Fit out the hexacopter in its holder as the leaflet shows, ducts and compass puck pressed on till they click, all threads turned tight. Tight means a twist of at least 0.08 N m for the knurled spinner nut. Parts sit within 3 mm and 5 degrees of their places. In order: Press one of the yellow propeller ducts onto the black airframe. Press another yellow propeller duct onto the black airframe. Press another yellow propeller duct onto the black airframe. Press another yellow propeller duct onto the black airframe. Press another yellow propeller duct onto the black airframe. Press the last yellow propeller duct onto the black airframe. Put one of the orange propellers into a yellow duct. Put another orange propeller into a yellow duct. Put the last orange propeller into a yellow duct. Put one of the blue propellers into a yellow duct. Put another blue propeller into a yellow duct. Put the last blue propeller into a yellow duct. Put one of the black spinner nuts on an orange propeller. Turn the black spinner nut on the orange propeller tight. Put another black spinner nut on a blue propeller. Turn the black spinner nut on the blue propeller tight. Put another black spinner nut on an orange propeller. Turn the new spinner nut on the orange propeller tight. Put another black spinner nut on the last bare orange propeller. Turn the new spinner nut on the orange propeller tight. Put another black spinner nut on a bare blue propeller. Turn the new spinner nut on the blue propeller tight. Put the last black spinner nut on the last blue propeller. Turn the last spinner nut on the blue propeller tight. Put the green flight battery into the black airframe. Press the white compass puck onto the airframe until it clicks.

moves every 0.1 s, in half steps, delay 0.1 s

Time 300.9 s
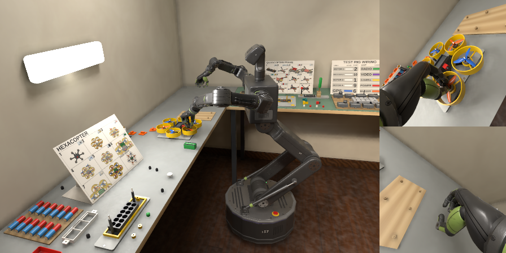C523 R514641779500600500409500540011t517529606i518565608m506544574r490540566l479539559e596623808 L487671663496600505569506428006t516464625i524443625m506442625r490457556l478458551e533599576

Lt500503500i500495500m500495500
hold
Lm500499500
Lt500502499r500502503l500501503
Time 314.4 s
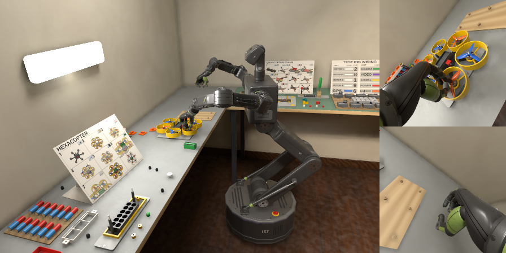C523 R514641779500600500409500540011t517529606i518565608m506544574r490540566l479539559e596623808 L485671659495600504569507428015t514467624i524437626m506438625r490460566l479461560e535599573

L520498514
L526498515i500504499
L524498515i500507498
L520498514
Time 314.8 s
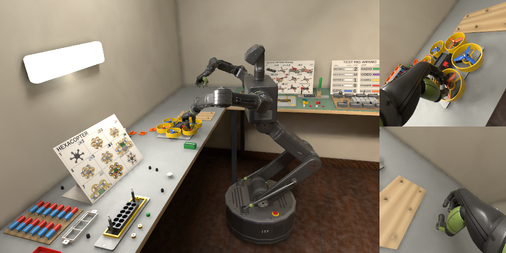C523 R514641780500600500409500541011t517529606i518565608m506544574r490540566l479539559e596623808 L489671661495600504569507428018t515468624i524433627m506438625r490460566l479461560e534599574

L521500516i499507498
L524500515
L508498512i500499500m501507497
L487498506m500508497
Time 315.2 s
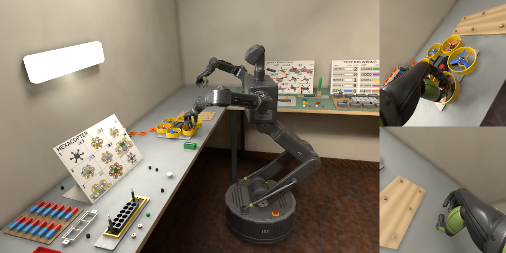C523 R514641779500600500409500541011t517529606i518565608m506544574r490540566l479539559e596623808 L492671665495600504569507428016t515468624i524441624m506433627r490460566l479461560e533599575

L479498494i500497501m500506498e497494507
L481498484
L488498486
Lm500501500
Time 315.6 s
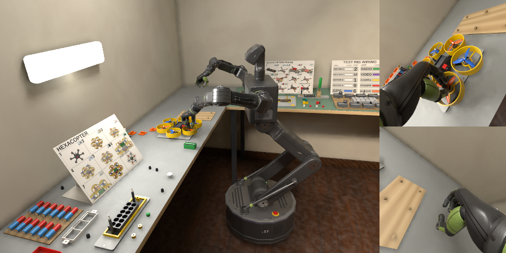C523 R514641779500600500409500540011t517529606i518565608m506544574r490540566l479539559e596623808 L487671663495600504569506428014t515468624i524438625m506440624r490460566l479461560e533598577

Lm500498501
hold
L502496500
L506498511m500499500
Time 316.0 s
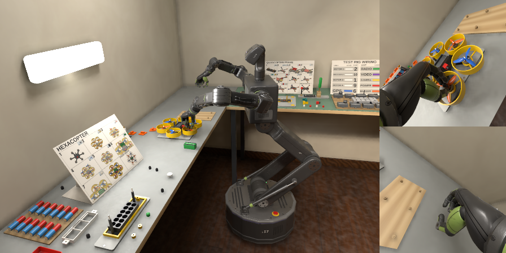C523 R514641779500600500409500540011t517529606i518565608m506544574r490540566l479539559e596623808 L487671663495600504569506428015t515468624i524438625m506439625r490460566l479461560e533598576

L510498520
L501498518
L486496508
L485498495
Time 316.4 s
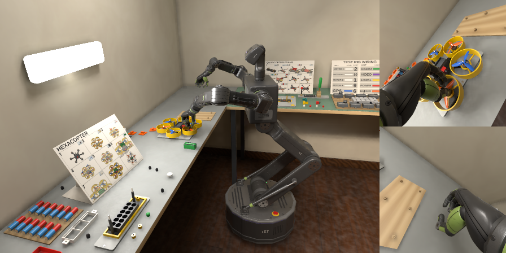C523 R514641779500600500409500541011t517529606i518565608m506544574r490540566l479539559e596623808 L487671667495600504569506428016t515469625i524438625m507438625r490460566l479461560e531598579

L486498485
L485498483
L481498482t495496499
L486500475t493494499
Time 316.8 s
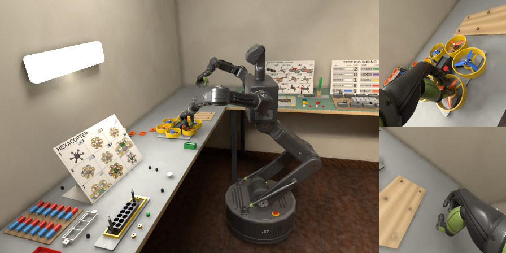C523 R515641779500600500409500541011t517529606i518565608m506544574r490540566l479539559e596623808 L485671665496600504569506428022t520474626i524438625m507438625r490460566l479461560e531599578

L494500468t492491498
L508500469
L517498475t501500500
L518498491t502502500
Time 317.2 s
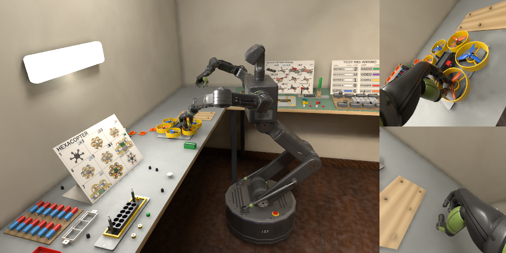C523 R514641779500600500409500540011t517529606i518565608m506544574r490540566l479539559e596623808 L485671659495600504569507428013t512466624i524438625m507438625r490460566l479461560e534599574

L517498507
L520500514t501501500i500503499
L526500515e498488510
L526498515i500507498e495492513
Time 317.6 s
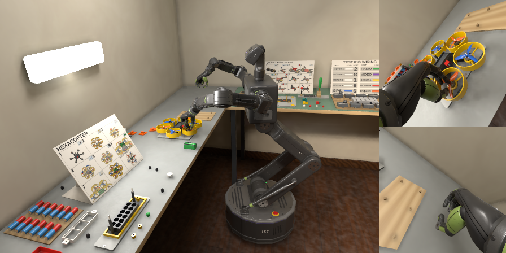C523 R514641779500600500409500540011t517529606i518565608m506544574r490540566l479539559e596623808 L487671661495600505569507428018t514468624i524433626m507438625r490460566l479461560e534599574

L519498516i500508498
L521498516i499507498
L522498512i500502500
L506498509i500498501m500507498
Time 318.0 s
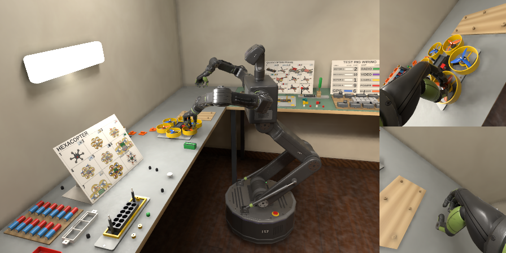C523 R514641779500600500409500541011t517529606i518565608m506544574r490540566l479539559e596623808 L491671664495600504569507428017t515468624i524441624m507433627r490460566l479461560e533598576

L487498506
L477498494m500506498
L481498484i500499500
L490498486
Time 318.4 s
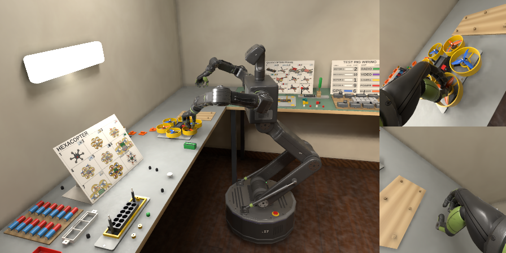C523 R514641779500600500409500540011t517529606i518565608m506544574r490540566l479539559e596623808 L488671664495600504569506428014t515468624i524439625m507440625r490460566l479461560e532598577

Lm499501499
Lm500498500
Lm500497501
L502498500
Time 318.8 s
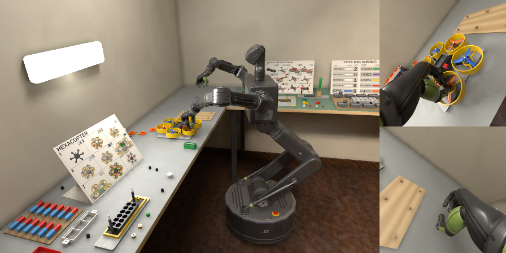C523 R514641779500600500409500540011t517529606i518565608m506544574r490540566l479539559e596623808 L487671663495600504569506428014t515468624i524438625m506440624r490460566l479461560e533598576

L506500511
L510500520
L501498516
L486496508
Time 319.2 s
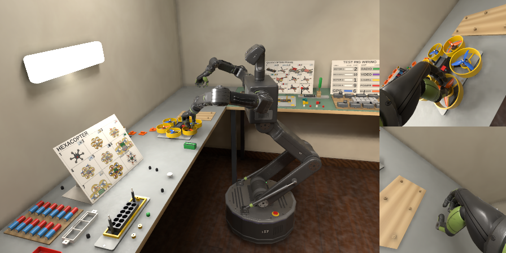C523 R514641779500600500409500541011t517529606i518565608m506544574r490540566l479539559e596623808 L488671667495600504569506428015t515468624i524438625m506438625r490460566l479461560e531598579

L485498495
L486498485
L483498483
L481498482t495496499e505494495
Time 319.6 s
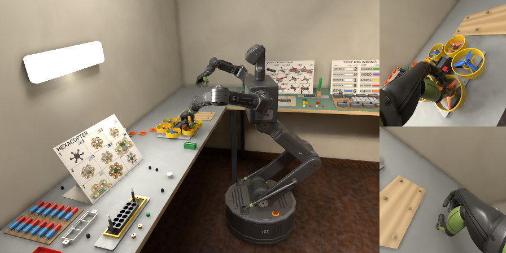C523 R515641779500600500409500541011t517529606i518565608m506544574r490540566l479539559e596623808 L486671666496600505569506428018t520471625i524438625m506438625r490460566l479461560e531599579

L486500475t492495499
L494498468t491492498
L506500469t495493498
L517500473t500499500
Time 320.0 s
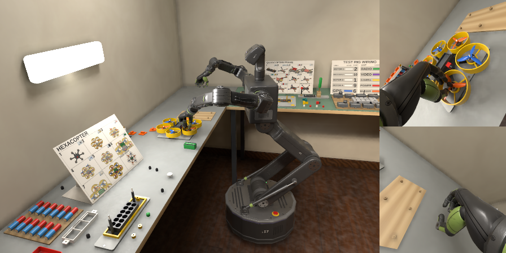C523 R514641779500600500409500540011t517529606i518565608m506544574r490540566l479539559e596623808 L484671661495600504569507428014t513467624i524438625m506438625r490460566l479461560e533598576

L520500492t503502501
L517498507
L520498514
L525498517i500504499
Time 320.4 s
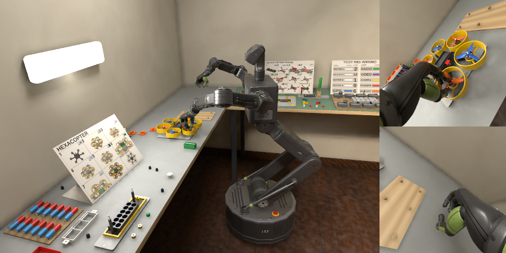C523 R514641779500600500409500540011t517529606i518565608m506544574r490540566l479539559e596623808 L487671660495600504569507428018t515468624i524433626m506438625r490460566l479461560e534599574

L525498517
L520498514i499508498
L522500514i499507499
L524500515
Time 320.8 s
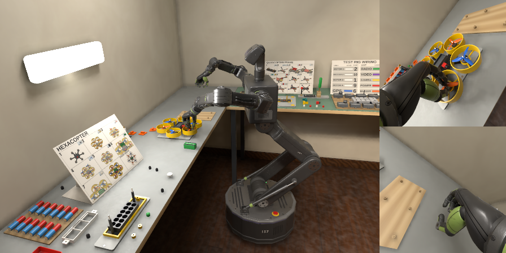C523 R514641779500600500409500541011t517529606i518565608m506544574r490540566l479539559e596623808 L489671663495600504569507428018t515469624i524439625m506433627r490460566l479461560e534598575

L508498512i500499500m500507498
L487498506i500497501m500508498
L477498494m500505498
L479498484
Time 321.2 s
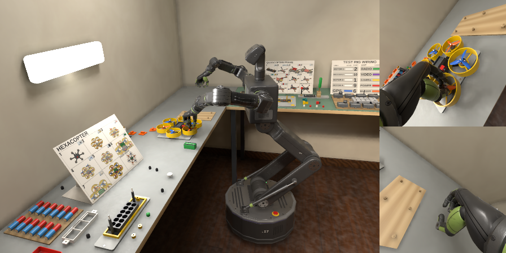C523 R515641780500600500409500540011t517529606i518565608m506544574r490540566l479539559e596623808 L490671665495600504569506428015t515469625i523439625m507439625r490460566l479461560e532598577

L488498486
Lm499500500
Lm500498501
hold
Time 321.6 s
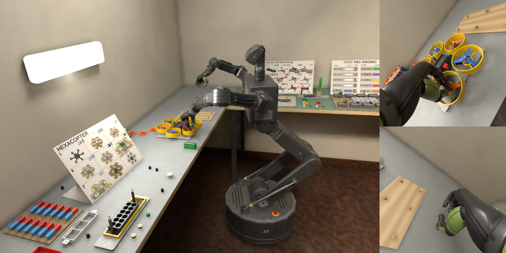C523 R514641779500600500409500540011t517529606i518565608m506544574r490540566l479539559e596623808 L487671663495600504569506428015t515469625i523438626m506440625r490460566l479461560e533599576

L502498498500496500500m500498501
L504500499498470500500
L504500501498442500500
L504498501502430502500
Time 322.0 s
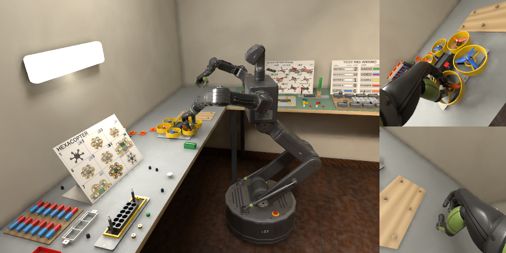C523 R514641779500600500409500541011t517529606i518565608m506544574r490540566l479539559e596623808 L487672663495600502583505445016t515469625i523438626m506438625r490460566l479461560e531598579

L502498502502414502500
L502498502500394500500
L502500502500386500500
L500500502500384502500e465496622
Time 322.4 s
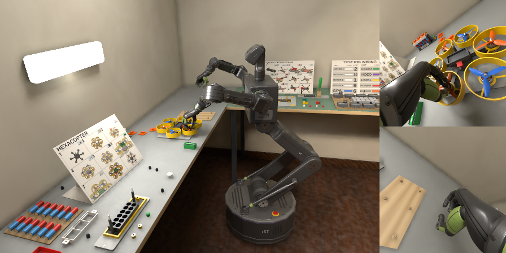C523 R514641779500600500409500541011t517529606i518565608m506544574r490540566l479539559e596623808 L487672664494600500600506505016t515469625i523438626m506438626r490460566l479461560e525598590

L500500502500384502500
L500500502500388500500
L502500500500424500500
L504500499498470500500
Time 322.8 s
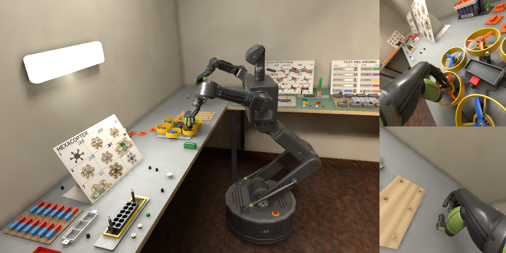C523 R514641780500600500409500541011t517529606i518565608m506544574r490540566l479539559e596623808 L487672664495600495564507577015t514468624i523438626m506438626r490460566l479461560e519599613

hold
L502500498t502501500
Lt501500500i500505500m500504500
L500502500502500498500i500507500m500505500
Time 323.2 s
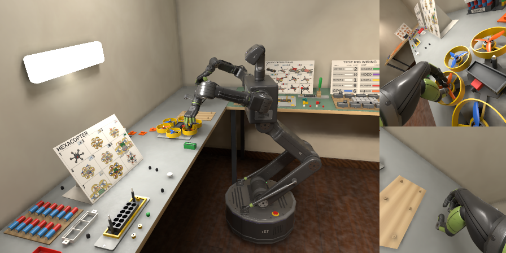C523 R514641779500600500409500540011t517529606i518565608m506544574r490540566l479539559e596623808 L487672664496600494559507581014t515468624i523439626m506439626r490460566l479461560e518600617

L500502500502502498500i500507499m500506499
L500502498502504498500i500508499m500501499
L500502498500508500500t501496499i500503499m500502499
L502502498500540500500t501492498i499503498m500504498r500500498l500499498
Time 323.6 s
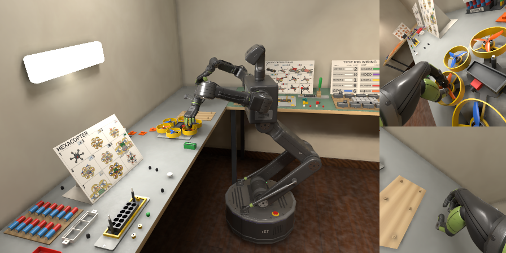C523 R514641779500600500409500540011t517529606i518565608m506544574r490540566l479539559e596623808 L487672664496600495561506579010t515468624i524446626m506441625r490460566l479461560e518600616

L503502496500582498500i499503498r500500497l500500497
L503502494500606498500r500500497
L505500495502612500500t500495499i499504499r500500497l500500498e528490393
L505500495502614500500t498493498i499505499m500503499r500500497l500499498
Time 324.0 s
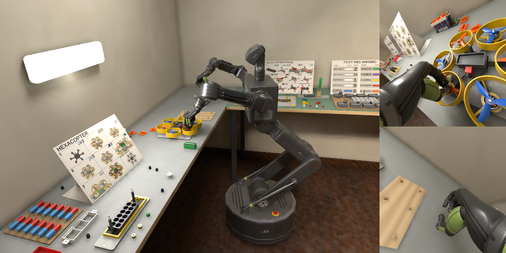C523 R514641779500600500409500540011t517529606i518565608m506544574r490540566l479539559e596623808 L487672664495600498595506530005t517465624i524446625m506443624r490460563l479461557e521598603

L505498495500616500500t497492498m500504499l501499498
L503498494502600500500t496492497i499506497m500505498r500499498l501499498
L503498494502580500500e532498447
L503500496502568500500t499489496i498509497m500506498r500499497l500500498
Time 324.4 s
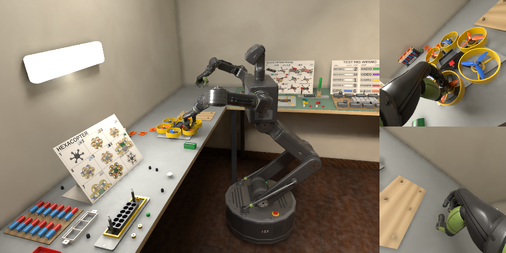C523 R514641779500600500409500540011t517529606i518565608m506544574r490540566l479539559e596623808 L487672663495600503588506453003t518463623i525445625m506444624r490459560l479460554e529600581

L500498498502556500500e515488485
L502496498502530500500
Lt496490497r499499498l500499499
L502498498
